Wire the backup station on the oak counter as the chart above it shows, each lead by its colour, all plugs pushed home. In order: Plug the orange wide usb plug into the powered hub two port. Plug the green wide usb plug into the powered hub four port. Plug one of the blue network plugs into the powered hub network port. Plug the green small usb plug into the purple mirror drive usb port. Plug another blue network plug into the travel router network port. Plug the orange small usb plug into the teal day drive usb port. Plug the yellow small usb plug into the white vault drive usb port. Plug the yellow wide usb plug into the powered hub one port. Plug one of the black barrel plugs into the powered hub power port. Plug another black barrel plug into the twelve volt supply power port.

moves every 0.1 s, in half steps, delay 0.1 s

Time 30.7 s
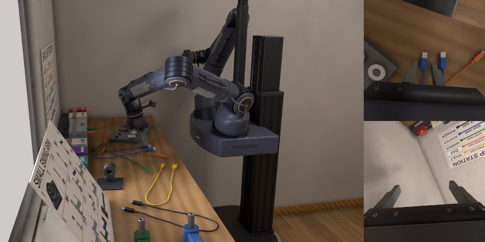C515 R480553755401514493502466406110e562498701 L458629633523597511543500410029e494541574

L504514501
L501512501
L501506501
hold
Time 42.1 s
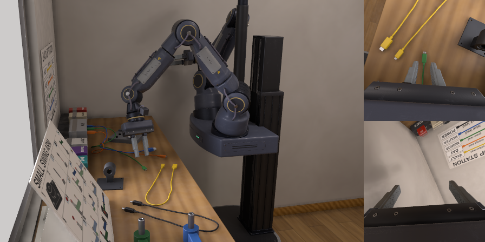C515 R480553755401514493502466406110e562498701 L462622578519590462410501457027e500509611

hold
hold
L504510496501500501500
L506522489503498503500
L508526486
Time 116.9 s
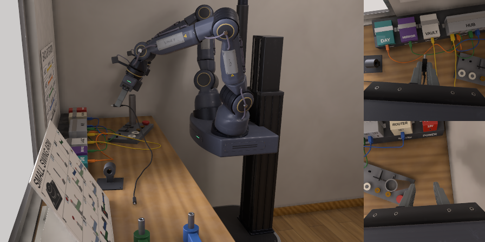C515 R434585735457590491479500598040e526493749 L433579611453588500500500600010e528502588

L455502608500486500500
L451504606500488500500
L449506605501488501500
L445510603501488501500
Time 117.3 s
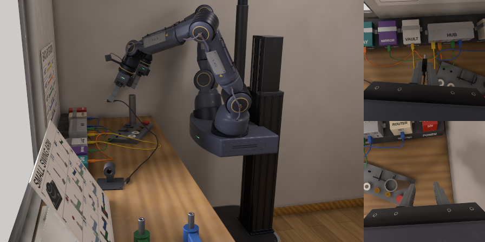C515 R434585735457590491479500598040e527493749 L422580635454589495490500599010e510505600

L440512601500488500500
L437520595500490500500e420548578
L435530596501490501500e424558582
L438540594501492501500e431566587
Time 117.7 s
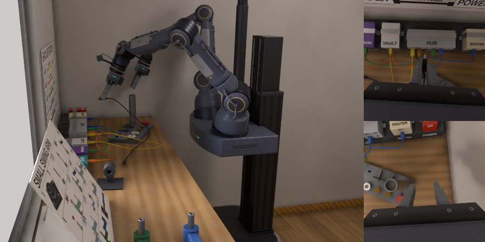C515 R434585735457590490479500598040e527493749 L408584657455589491481500598010e493515618

L441548588500494503500
L454568572
L468586555
L485590527501500501500
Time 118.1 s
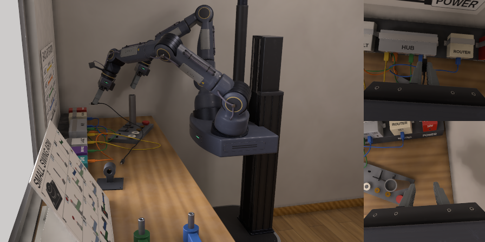C515 R434585735457590490479500598040e527494749 L396598675455588489477501597010e482530635

L499580507
L504566499
L506552497
L503536497
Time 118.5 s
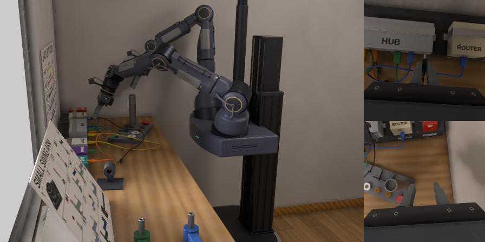C515 R434585735458590490479500598040e527494749 L395614678454588489477500597010e479536637

L503524497
hold
L501500499
hold
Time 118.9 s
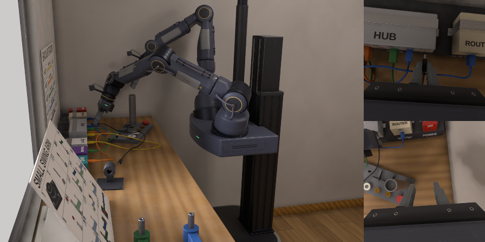C515 R434585735458590490479500598040e527494749 L395619677454588489477500597010e478538637

L503498500
hold
L497498497
L491498494
L493498493
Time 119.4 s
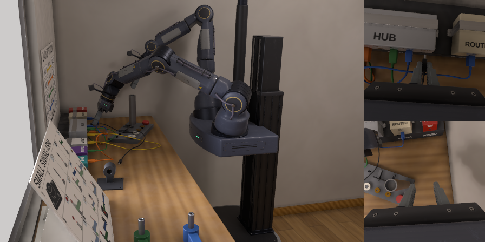C515 R434585735458590490479500598040e527494749 L394619677454588489477500597010e478538637

L496498496
L496498499
L497500500
L496498499499500501500
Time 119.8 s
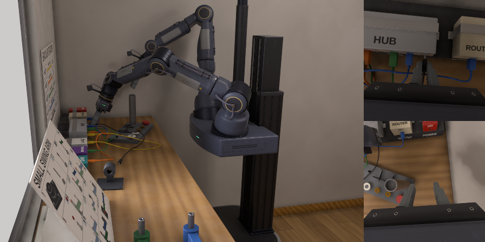C515 R434585735458590490479500598040e527494749 L393619676455589489477500597010e478539637

L496498499
L496498499
Le496506493
hold
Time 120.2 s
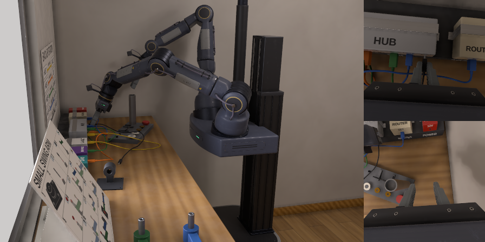C515 R434585735457590490479500598040e527494749 L393619676455589488477501597010e477540638

hold
L493496499
L489496497
L486496497501500504500
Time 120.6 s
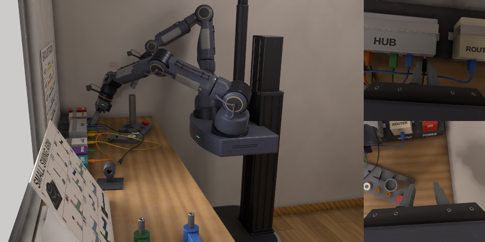C515 R434585735457590490479500598040e526493749 L392619676456589488477501597010e477541637

L483496497
L479496496500502506500
L479496496
L484496496501502507500
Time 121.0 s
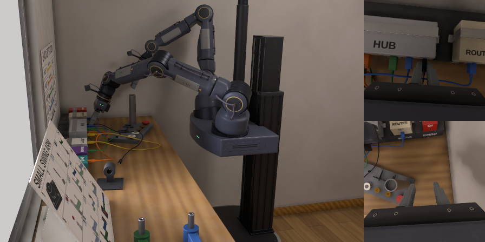C515 R434585735457590490479500598040e526493749 L391619676456589488477501597010e476543638

L486496497
L493496499501500504500
L500496500501500501500
L501496501
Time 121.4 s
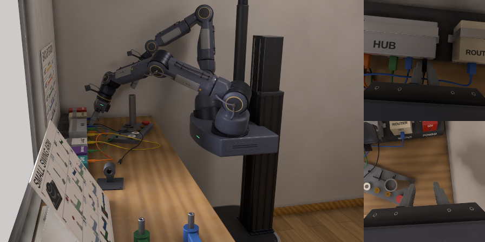C515 R434585735458590490479500598040e526493749 L391619676455589488476501597010e476542638

hold
hold
L503498500500500500500
hold
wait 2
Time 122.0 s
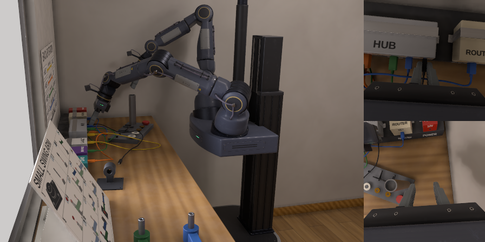C515 R434585735458590490479500598040e527493749 L391619676455589488476501597010e476542638

L503498500500500500510
L503498500500500500506
hold
hold
hold
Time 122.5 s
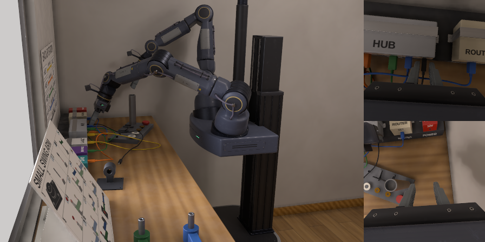C515 R434585735458590490479500598040e527493749 L391619676455589488476501597018e476542638

hold
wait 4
L503498494501502501500
hold
hold
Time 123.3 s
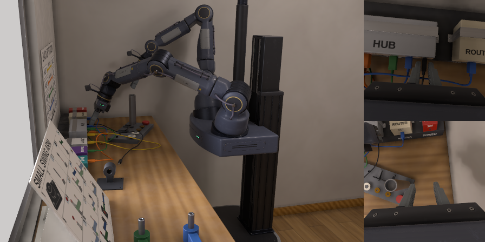C515 R434585735458590490479500598040e527493749 L391619676455588489477501597016e477541637

hold
L508484500
L517466500500500500524
L525446489
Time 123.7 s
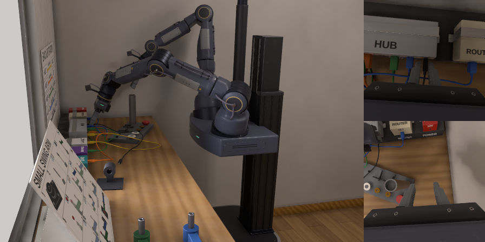C515 R434585735458590490479500598040e527493749 L392618676455588489477501597016e477540637

R501498496500500500485 L531434469
R503494480 L534426446
R504488462 L534420429
R505478438501496501500 L534422418
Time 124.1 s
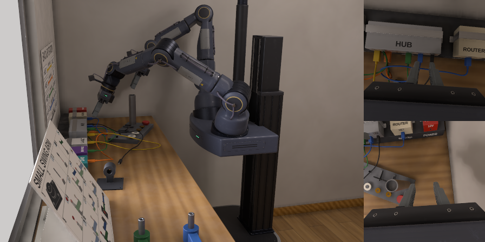C515 R434585733458590490479501598040e526493749 L398605669454588489477501597029e483528629

R505472415500492500500 L534428412501498499500e545448426
R505470395500486500500 L541438408e549454425
R505470384500478500500 L549452405e556456426
R507474380500472500500 L556468404
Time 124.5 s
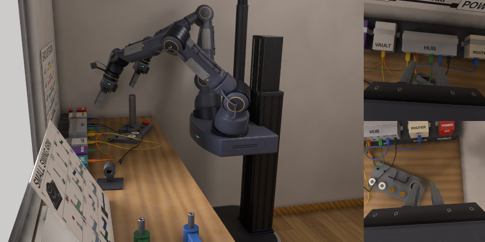C515 R435580716458590488473500596025e525494750 L405589651455588489476500597040e493515613

R507480377500468500500 L562478404
R508486376500466500500 L566490405500500497500
R508492378499466501500 L568496406
R507496377499464501500 L569498405500498497500
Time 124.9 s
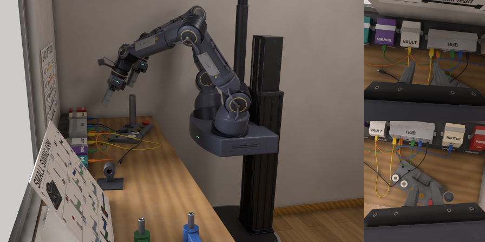C515 R436575689462590479451500587025e513495750 L418585630455589489477500597040e509506599

R507498377499466501500 L570500406
R507498377499466499500 L570502406
R507498380499466499500 L570502409
R507502377499466501500 L572506411
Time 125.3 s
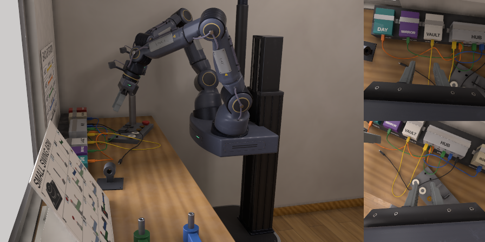C515 R437575662469590470430500572025e495499743 L433585609456589489476500597040e526501591

R507508380499466501500e421536435 L575514413500498497500
R507522385499466501500e423544432 L577522419
R505540392499466501500 L579530426
R507558400499466501500 L582534429
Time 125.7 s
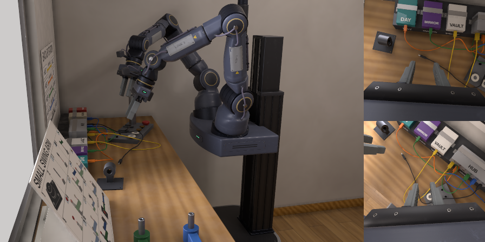C515 R438578635478590463414500551025e478507728 L450588590457590489475500597040e543497588

R504572411499466501500 L580536433
R504584417499466501500 L573534440
R504590419500468500500 L561530450
R503588424499474499500 L544520464
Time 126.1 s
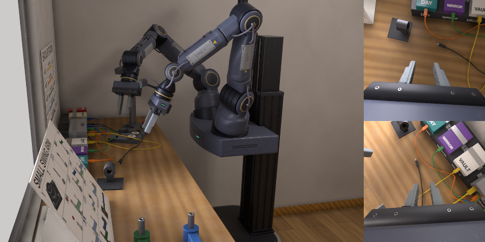C515 R439596612490590458403500524025e463524707 L468597574457590489475500597040e554496591

R503592426497478500500 L531512477
R501584442497486503500 L517504491
R501576456499492501500
R500556475499496501500e489548472 L501498501
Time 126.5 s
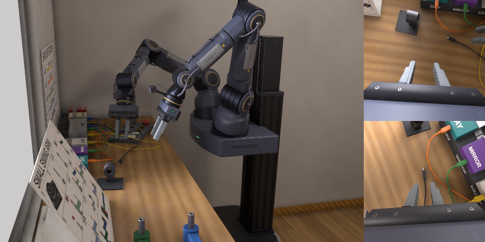C515 R440613598496590457401501510025e459536696 L474600569457590489475500597040e556495591

R500538489e491532486
R499516499e497512494 L500498503
hold
R501498501
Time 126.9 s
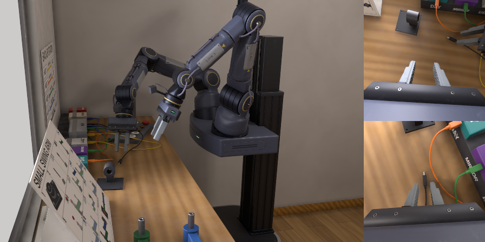C515 R439623594496590456400500509025e457543691 L473600569457590489475500597040e556495591

hold
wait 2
R500498503 L501498504
R500496506 L500498506
hold
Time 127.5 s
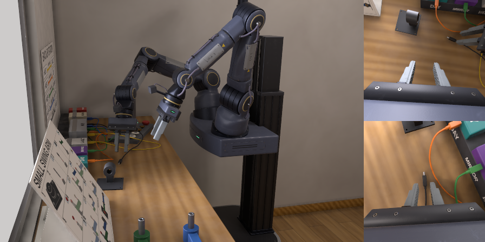C515 R439623594496590456400500509025e457543691 L473600570457590489475500597040e556495591

hold
hold
R501500501e503498494
Re511484489
Re518476484
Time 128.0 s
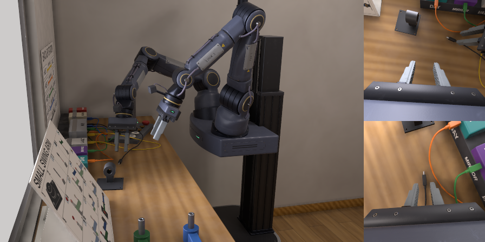C515 R439623594496590456400500509025e458541691 L473600570457590489475500597040e556495591

Re520474483
Re517480486
hold
hold
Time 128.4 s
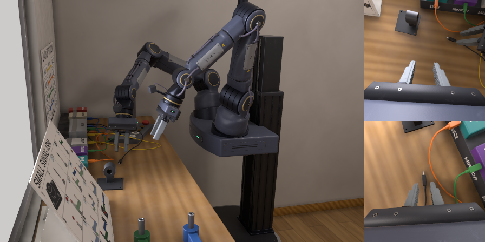C515 R439623594496590456400500509025e462537688 L473600570457590489475500597040e556495591

hold
R500508494
R500518489
R500524489
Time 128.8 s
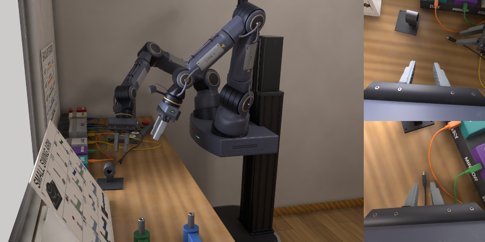C515 R439623593496590456400500509025e461538687 L473600570457590489475500597040e556495591

R499524490
R501522493
R501516496
R500512497
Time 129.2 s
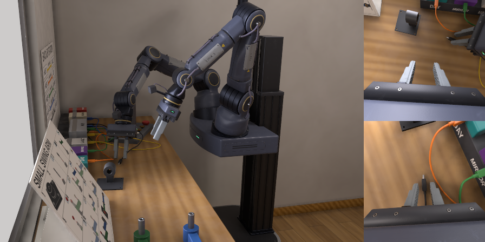C515 R439629591496590456400500509025e461542684 L473600570457590489475500597040e556495591

R501510499
R501504501
R501502501
hold
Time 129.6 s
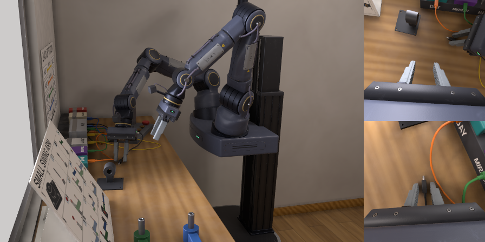C515 R439631590496590456400500509025e461544683 L473600570457590489475500597040e556495591

R501500501500500500475
hold
hold
hold
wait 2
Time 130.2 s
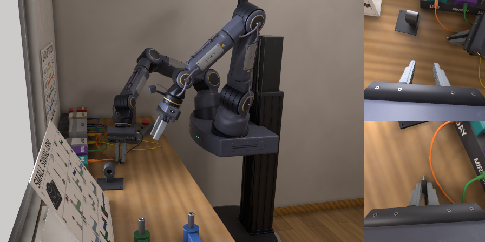C515 R439631590496590456400500509010e461544683 L473600570457590489475500597040e556495591

hold
hold
R503482503
R503462506
R507438516 L503498503
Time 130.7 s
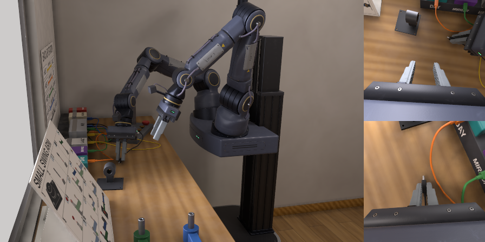C515 R439628590496590456400500509010e462541684 L473600570457590489475500597040e556495591

R516422527
R521406538500502500500
R526396548501504499500
R528394554501508499500
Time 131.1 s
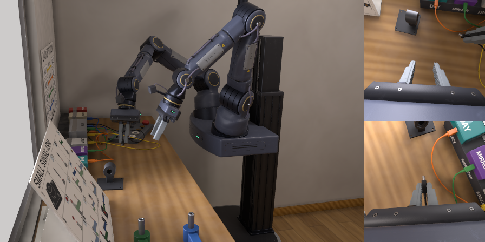C515 R442611596495590456400500510010e464531690 L473600570457590489475500597040e556495591

R530398555500510500500
R531398556500510500500
R531398556501512499500
R526398559501516499500
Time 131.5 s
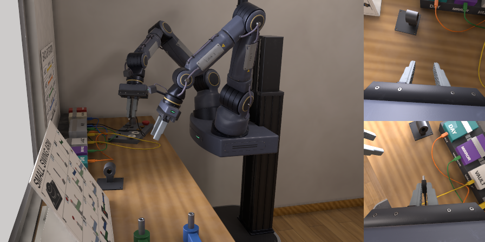C515 R449586610492590457402500519010e475511707 L473600570457590489475500597040e556495591

R519398561500518500500
R504402564500518500500
R490404569501518499500
R473412572501518499500
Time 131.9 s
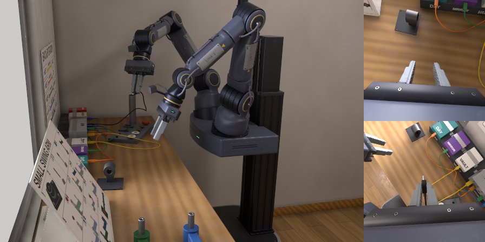C515 R451567622486590458405500530010e484502717 L473600570457590489475500597040e556495591

R458416577500520500500
R444424577500520500500
R437432572500518500500
R430436574500518500500
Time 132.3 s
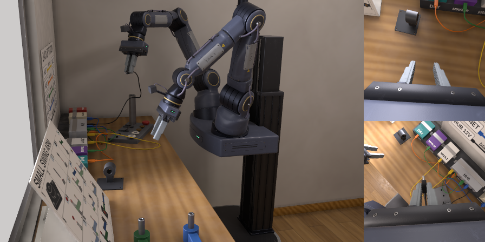C515 R441550638481590461410500544010e491498728 L473600570457590489475500597040e556495591

R428438575500520500500
R430440574500520500500
R428440578501520501500
R430448579501518501500
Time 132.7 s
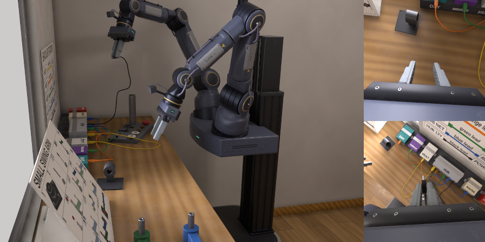C515 R425536654476590464418501557010e492499732 L473600570457590489475500597040e556495591

R431456584500518500500
R432470591500520500500
R434482598500520500500
R440496601501518501500e482514521
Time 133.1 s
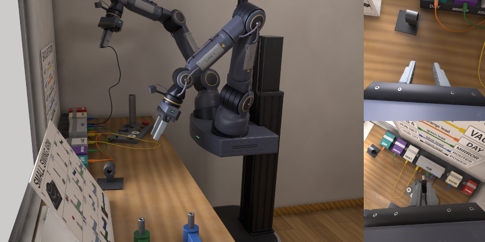C515 R407528676471590468428501569010e488501733 L473600570457590489475500597040e556495591

R442508603501520501500
R447520602500520500500
R449528602500518500500
R452536605500518500500
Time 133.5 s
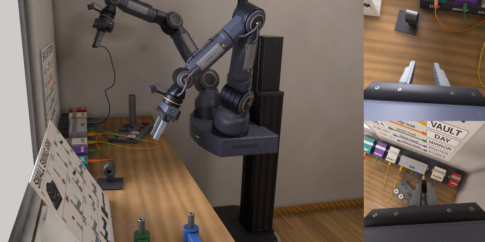C515 R396531696467590473437501578010e485503738 L473600570457590489475500597040e556495591

R459544598501520501500
R466560591501520501500
R473576581500518500500
R488592561500518500500
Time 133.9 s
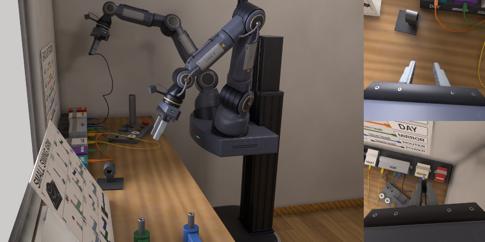C515 R387543717463590478449500586010e484506744 L473600570457590489475500597040e556495591

R502604544500520500500
R510608532501520501500
R513614527501518501500
R514614523500516500500
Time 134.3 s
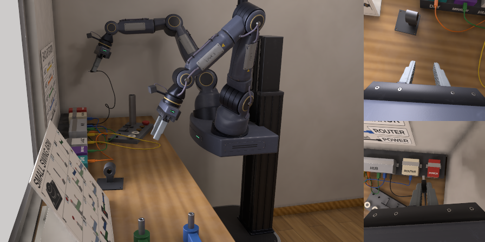C515 R387570727460590485464500593010e487506750 L473600570457590489475500597040e556495591

R513614521500514500500
R514616523500514500500
R513614521500512500500
R510610518500508500500e469528511
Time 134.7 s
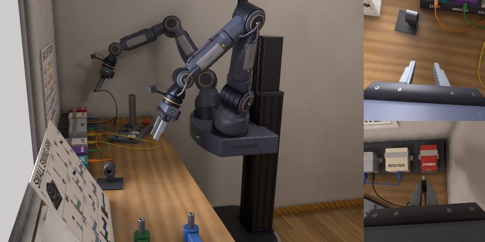C515 R389592731458590488473500596010e485508751 L473600570457590489475500597040e556495591

R507610518500506500500
R499594513
R487572504
R476546499
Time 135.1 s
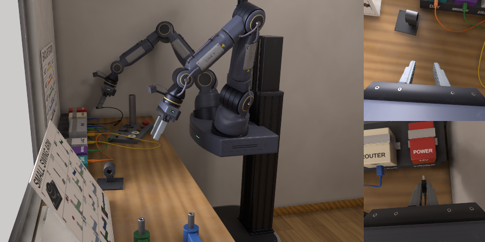C515 R389615734458590489476500597010e477515753 L473600570457590489475500597040e556495591

R469524494500502500500
R470506493
R477500494
hold
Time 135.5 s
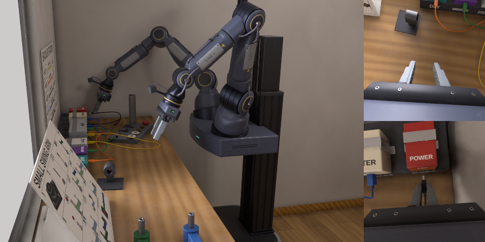C515 R382620733458590490477500597010e470522751 L473600570457590489475500597040e556495591

hold
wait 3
R501498499
hold
R501498499
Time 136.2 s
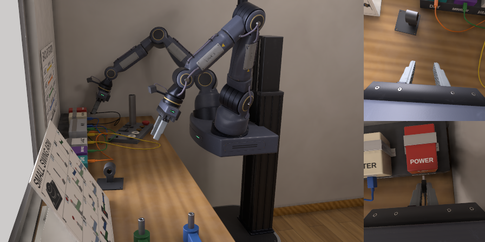C515 R382620733458590490477500597010e470522751 L473600570457590489475500597040e556495591

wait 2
R497496500501500501500
R493494499500500503500
R493496499
R494498500
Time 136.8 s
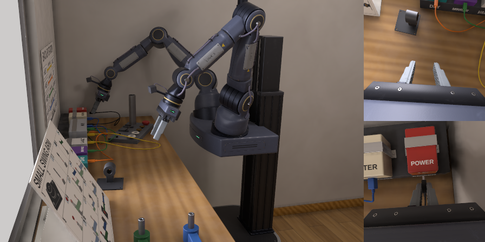C515 R381619733457590490477500597010e469522751 L473600570457590489475500597040e556495591

R497500500
R497500500
R496498499
R496498499
